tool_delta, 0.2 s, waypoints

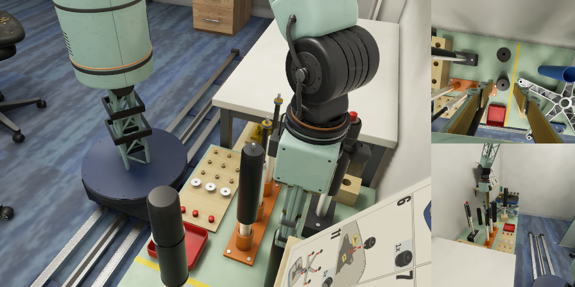R 145 539 390, -1 100 1, -38 1 -92, 64. Base. Camera 799, 0 65 76, 100 0 0

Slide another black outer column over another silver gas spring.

R500500501499501500500 B500500500
